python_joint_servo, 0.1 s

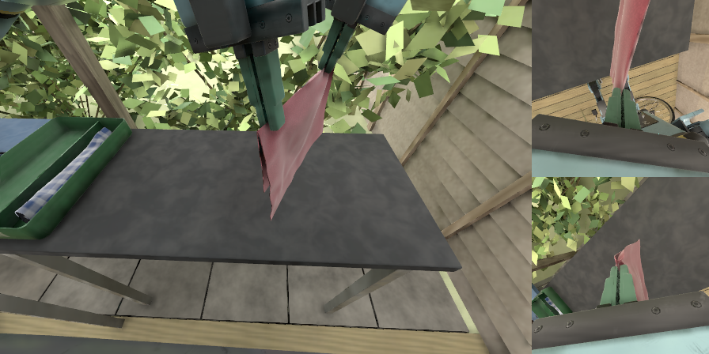R joints 149 23 -86 79 102 -92 86, 586 -85 1101, 28 14 -95, -42 -87 -26, 2. L joints 141 18 -68 95 119 -102 61, 412 6 1101, -12 -22 -97, -43 -87 25, 2. Torso joints 322. Base. Head 3 49. Camera 218 2 1220, 66 3 -75, 5 -100 0
right.servo_j([2.598, 0.397, -1.509, 1.387, 1.782, -1.604, 1.507])
right.gripper.move(0.002)
left.servo_j([2.455, 0.307, -1.194, 1.650, 2.079, -1.777, 1.060])
left.gripper.move(0.002)
torso.move(0.322)
base.move(0.000, 0.000, 0.000)
head.move(0.049, 0.850)

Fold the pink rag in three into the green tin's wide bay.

right.servo_j([2.598, 0.394, -1.510, 1.384, 1.781, -1.604, 1.507])
right.gripper.move(0.000)
left.servo_j([2.454, 0.309, -1.193, 1.650, 2.079, -1.777, 1.058])
base.move(0.005, 0.012, 0.017)
head.move(0.048, 0.849)
